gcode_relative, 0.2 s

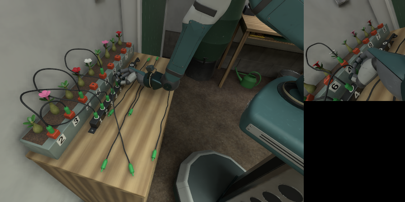R 592 356 915, 35 91 -24, 92 -38 -7, 0, tips 18 38 106, 20 52 108, 6 46 62. Base. Camera 112 580 1335, 50 -47 -72, -64 -77 6

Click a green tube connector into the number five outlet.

G91 G1 X0.1 Y0.0 Z-4.0
